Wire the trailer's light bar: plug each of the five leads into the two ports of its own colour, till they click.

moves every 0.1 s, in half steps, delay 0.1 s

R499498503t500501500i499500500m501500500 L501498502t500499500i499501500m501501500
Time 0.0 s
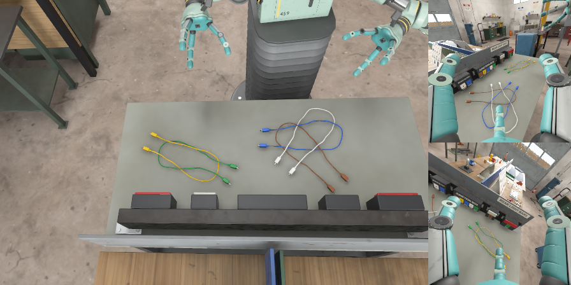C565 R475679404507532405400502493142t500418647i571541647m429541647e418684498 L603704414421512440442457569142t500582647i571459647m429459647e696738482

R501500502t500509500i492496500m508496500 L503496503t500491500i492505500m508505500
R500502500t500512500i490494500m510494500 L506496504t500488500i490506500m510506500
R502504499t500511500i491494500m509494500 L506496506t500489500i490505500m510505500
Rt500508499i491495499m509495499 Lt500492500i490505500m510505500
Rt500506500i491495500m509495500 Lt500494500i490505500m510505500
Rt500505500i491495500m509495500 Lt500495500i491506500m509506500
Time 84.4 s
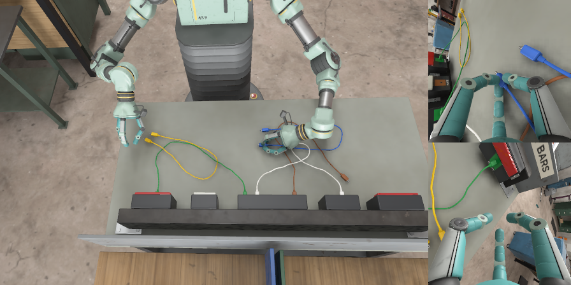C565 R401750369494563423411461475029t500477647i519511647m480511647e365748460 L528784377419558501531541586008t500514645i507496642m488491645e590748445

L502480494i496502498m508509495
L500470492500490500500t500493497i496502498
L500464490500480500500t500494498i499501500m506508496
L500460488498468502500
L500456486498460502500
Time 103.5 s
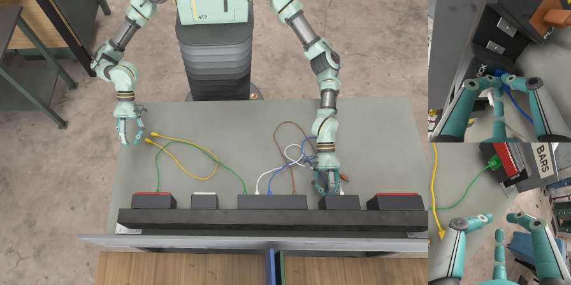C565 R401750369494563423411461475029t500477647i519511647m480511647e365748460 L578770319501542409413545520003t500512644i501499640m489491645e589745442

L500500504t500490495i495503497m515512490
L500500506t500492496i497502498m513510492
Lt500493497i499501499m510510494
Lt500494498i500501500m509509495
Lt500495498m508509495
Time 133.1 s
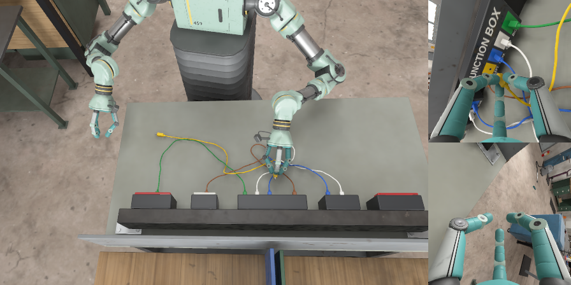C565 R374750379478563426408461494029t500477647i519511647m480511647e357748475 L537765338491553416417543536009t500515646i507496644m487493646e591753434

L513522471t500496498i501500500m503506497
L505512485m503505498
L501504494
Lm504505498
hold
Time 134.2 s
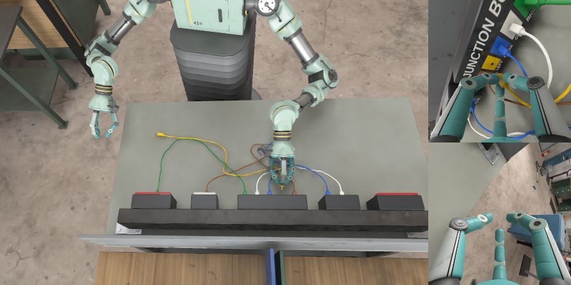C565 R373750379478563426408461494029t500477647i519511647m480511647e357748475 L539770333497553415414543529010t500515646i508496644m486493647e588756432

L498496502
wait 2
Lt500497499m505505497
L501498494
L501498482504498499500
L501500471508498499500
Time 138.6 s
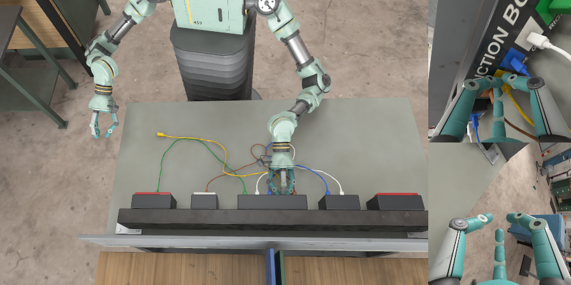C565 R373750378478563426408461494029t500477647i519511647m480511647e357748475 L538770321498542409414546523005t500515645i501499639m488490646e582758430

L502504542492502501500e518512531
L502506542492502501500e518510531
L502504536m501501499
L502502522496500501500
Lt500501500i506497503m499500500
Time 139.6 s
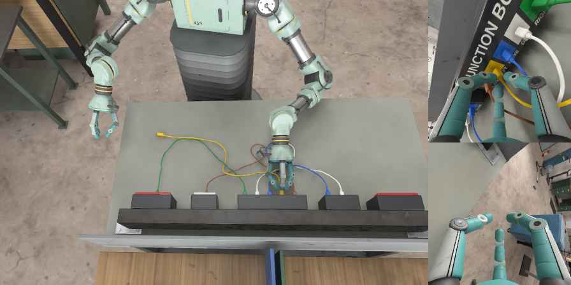C565 R373750379478563426408461494029t500477647i519511647m480511647e357748476 L539772329497537407414546521017t500517646i512492645m485490646e586761436

L498500502t500495500i498501501m503503500
L498502502t500495500m504503500
L498500500t500496500i496502500m504502500
Lt500499500i499500500m500501500
L500498498t500495498i494504497m506503497
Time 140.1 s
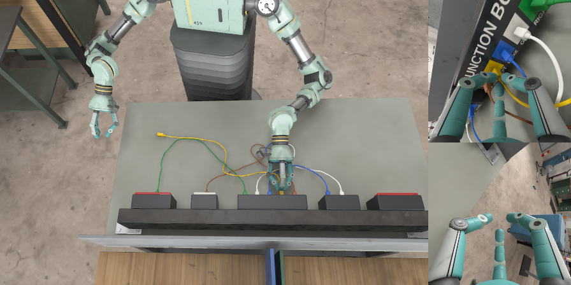C565 R373750379478563426408461494029t500477647i519511647m480511647e357748476 L538772328497537407414546521008t500511647i511494646m489494647e585761436

L501498494t500499500i498501500m502501500
L500496490t500496498i495503497m506503497
L499494486t500492496i491505495m511506494
L501490484i491505495m511507494
L500488480t500495498i497502499m507503497
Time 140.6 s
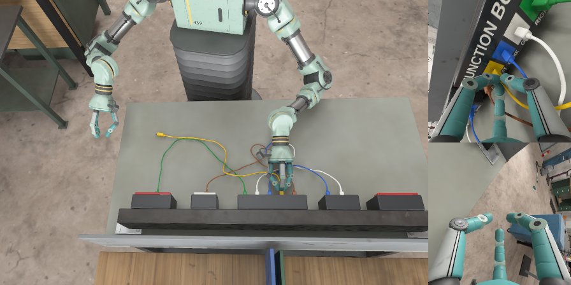C565 R374750379478563426408461494029t500477647i519511647m480511647e357748475 L538772328497538407414546521003t500510646i506497644m490495646e585761435

L500486478
L500488476
L502488475
L502492477
L501494482
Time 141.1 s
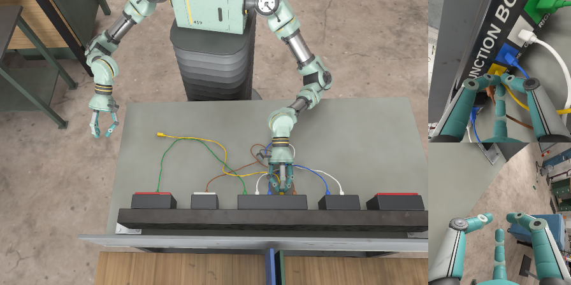C565 R373750379478563426408461494029t500477647i519511647m480511647e357748475 L538771326497538408414546522004t500510646i505497644m487495646e584760434

hold
hold
hold
L501496492
L502496498
L500498502
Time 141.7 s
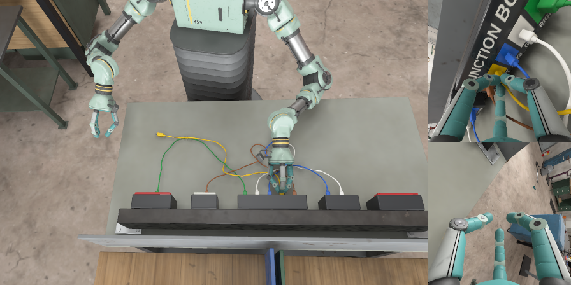C565 R373750379478563426408461494029t500477647i519511647m480511647e357748475 L538771326497538408414546522004t500510646i505497644m487495646e584760434

L501498506
hold
hold
Lm509504496
hold
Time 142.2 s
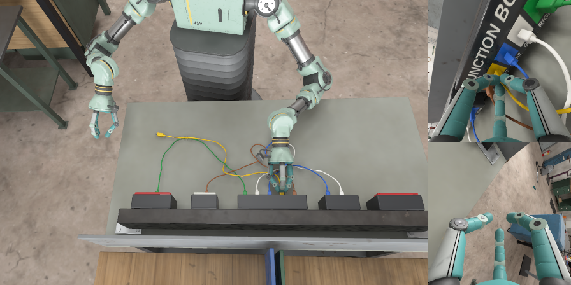C565 R373750379478563426408461494029t500477647i519511647m480511647e357748475 L538771326497537407414546521003t500509646i505496644m488494647e584761435

hold
Lt500497498i500501499m507503496
L501496504t500504500i506497501m501500498
Lt500511500i512493502m494496499
Lt500513501i514492503m492494500
Lm492495501
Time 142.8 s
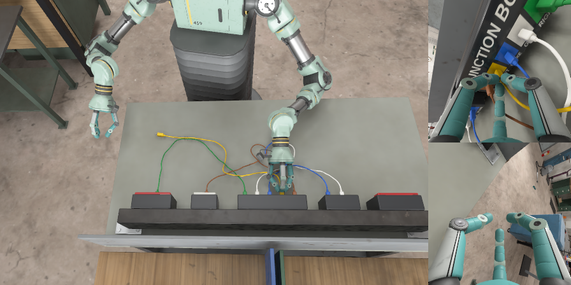C565 R373750379478563426408461494029t500477647i519511647m480511647e357748476 L538771326497537407414546521015t500516646i512493645m486493645e584761435

Li505497501
hold
hold
L499496504
L499494508
L501484516
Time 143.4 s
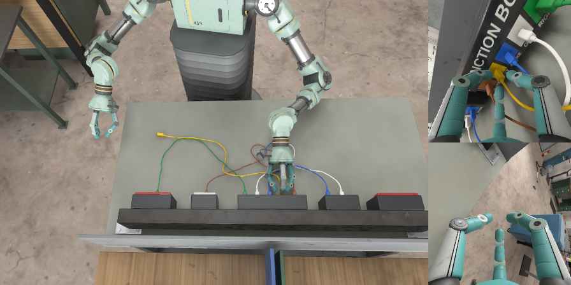C565 R373750379478563426408461494029t500477647i519511647m480511647e357748476 L538771327497537407414546521030t500523647i520488647m480489646e584761435

L501468526e516488501
L502452536504506497500
L503440542511520496500
L504436546517530495500
L507434548521538494500
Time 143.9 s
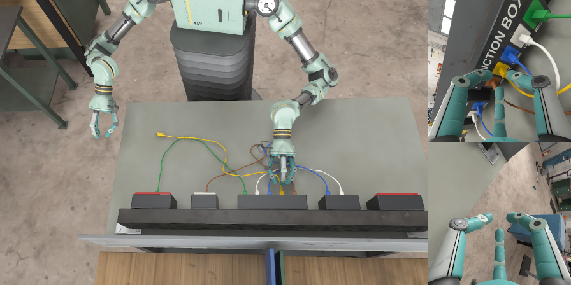C565 R373750379478563426408461494029t500477647i519511647m480511647e357748475 L538764332493540409416546527030t500523647i520488647m480489646e589757436

L505436550523540494500
L505434550523542494500
L505438548523540494500
L504444546522536496500
L503452540518528497500
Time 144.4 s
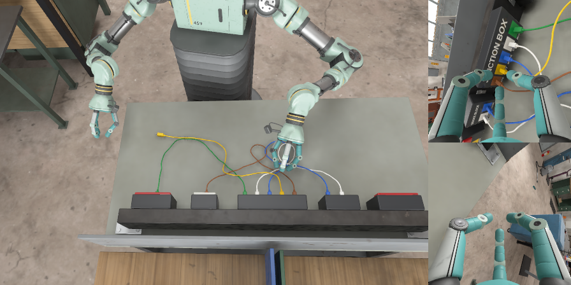C565 R374750379478563426408461494029t500477647i519511647m480511647e357748475 L539752342471554421429544555030t500523647i520488647m480489646e605736436

L502462532512520498500
L500474522508514499500
hold
hold
hold
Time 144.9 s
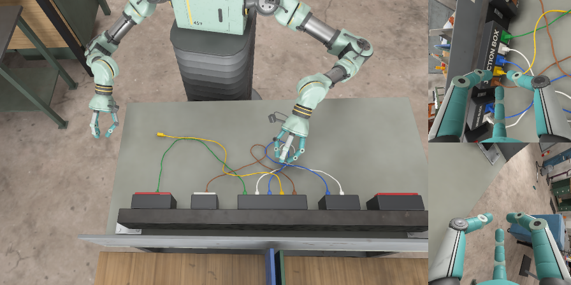C565 R374750379478563426408461494029t500477647i519511647m480511647e357748475 L539746347463560429437540567030t500523647i520488647m480489646e610725437

L500496502
hold
B500500501
B500504511
B499511528
B498518545
B497522555
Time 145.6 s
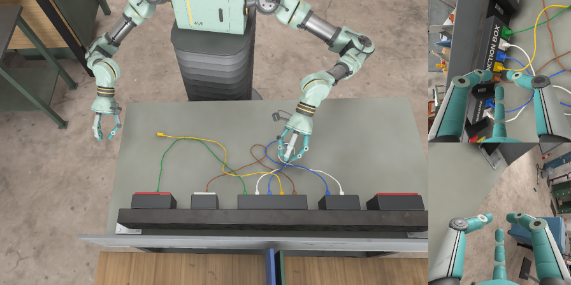C565 R382750373483563424408462489029t500477647i519511647m480511647e363748466 L549746350467560427434540563030t500523647i520488647m480489646e618725446

B497523556
B498520548
B499513531
B499505513
hold
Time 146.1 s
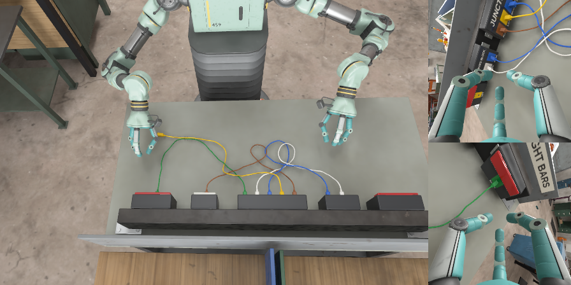C565 R417749357494563423412461475029t500477647i519511647m480511647e379748449 L586747362478560423424539552030t500523647i520488647m480489646e634725465

hold
hold
hold
hold
hold
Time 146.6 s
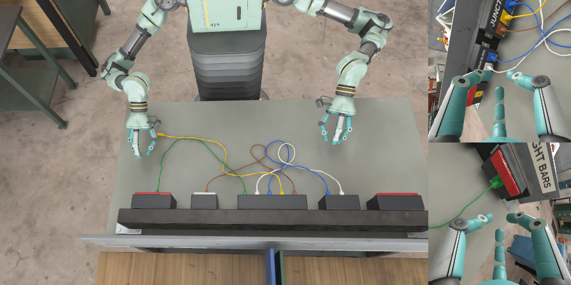C565 R415750358494563423411461475029t500477647i519511647m480511647e378748449 L583746362479560423425540552030t500523647i520488647m480489646e633725465

hold
hold
hold
hold
hold
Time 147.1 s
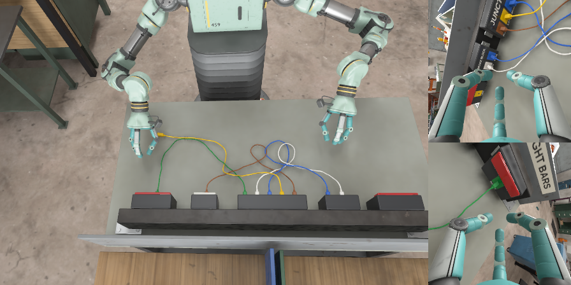C565 R415750358494563423411461475029t500477647i519511647m480511647e378748449 L584746362479560423424540552030t500523647i520488647m480489646e633725465

L484500505500504500500
L462502511500510500500
L433506516500518500500
L411510519500524500500
L389514524500530500500
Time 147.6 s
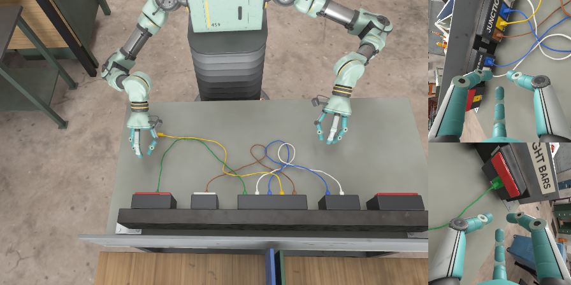C565 R415750358494563423411461475029t500477647i519511647m480511647e378748449 L575747363473560425429540558030t500523647i520488647m480489646e632727463

L375518526500534500500
L367518529500538500500
L365518529500538502500
L363516529498538500500
L363518529498538500500
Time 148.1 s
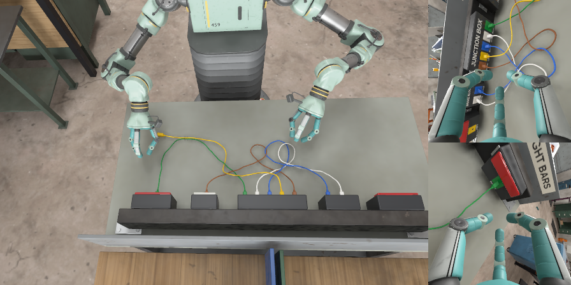C565 R415750358494563423411461475029t500477647i519511647m480511647e378748449 L549752369455560434445540573030t500523647i520488647m480489646e625736454

L363516529498540500500
L363518527500540502500
L363516527500538502500
L363518527500538500500
L363518529500538500500
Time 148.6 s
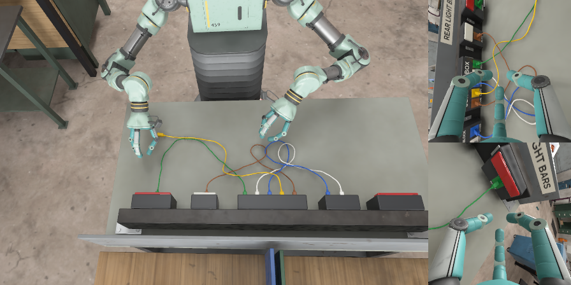C565 R415750358494563423411461475029t500477647i519511647m480511647e378748449 L521756374439559448466540585030t500523647i520488647m480489646e612744442

L363518529500538500500e412536439
L363518529500538500500e408534443
L365518527500538500500e402532444
L363518529500540500500
L365518527500540502500
